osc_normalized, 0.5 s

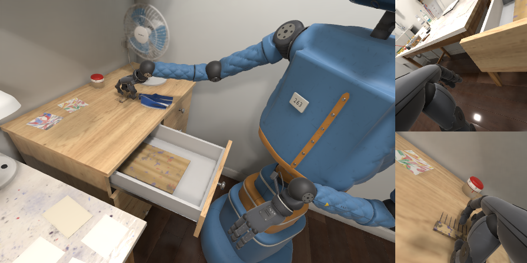R 586 -631 815, 6 -9 -99, 58 -81 10, 17, tips 17 23 108, 26 69 109, 6 44 75, -13 40 67. L 337 132 739, 0 0 -100, -100 0 0, 96, tips 17 13 122, 29 -106 123, 6 -107 125, -18 -107 121. Camera 702 289 1366, -41 -66 -63, -90 41 16

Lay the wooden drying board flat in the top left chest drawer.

[-0.004, -0.003, -0.073, 0.002, 0.002, -0.014, 0.65, 0.000, 0.000, 0.000, 0.000, 0.000, 0.000, 0.000, 0.000, 0.000, 0.000, 0.000, 0.000, 0.000, 0.000, 0.000, 0.000, 0.000, 0.000, -1.00, 0.000, 0.000, 0.000, 0.000, 0.000, 0.000, 0.000, 0.000, 0.000, 0.000, 0.000, 0.000]
